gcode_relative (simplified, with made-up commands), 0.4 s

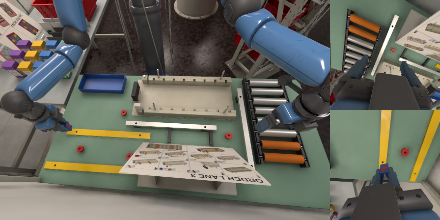R 509 -436 115, 0 0 -100, 100 6 0, 23. L 681 369 251, 0 0 -100, 0 -100 0, 94. Base. Camera 801 23 730, -44 0 -90, 13 99 -6

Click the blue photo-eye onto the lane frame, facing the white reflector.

T1 G91 G1 X-68.4 Y98.6 Z-0.4 A-0.1 B0.0 C-28.2 S12.8
